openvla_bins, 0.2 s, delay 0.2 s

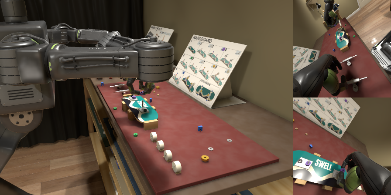R -18 -6 903, 1 93 36, 99 -7 13, 3, tips 18 33 106, 19 58 108, 6 44 64, -10 42 57, -22 41 52. L -118 -86 1221, 1 93 36, -52 -30 80, 10, tips 18 -29 106, 18 -65 108, 7 -43 74, -10 -40 66, -21 -39 60. Base. Camera 425, -1 -93 -36

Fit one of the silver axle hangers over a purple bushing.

128 129 128 128 128 128 0 128 128 128 128 128 128 128 128 128 128 128 128 128 128 128 127 132 134 129 133 129 27 128 128 128 128 128 128 128 128 128 128 128 128 128 128 128 128 128 128
